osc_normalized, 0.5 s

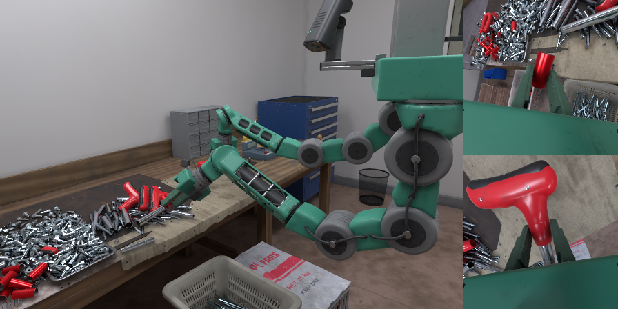R 679 -271 114, 18 -14 -97, -62 -78 0, 33. L 663 201 125, 73 28 -62, -26 -73 -63, 26. Base. Camera 116 963 531, 37 -89 -26, -93 -38 -3

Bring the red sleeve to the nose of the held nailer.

[-0.109, 0.460, 0.099, 0.003, 0.004, -0.337, 1.00, -0.261, -0.024, 0.114, 0.424, -0.279, -0.265, 1.00, 0.000, 0.000, 0.000]
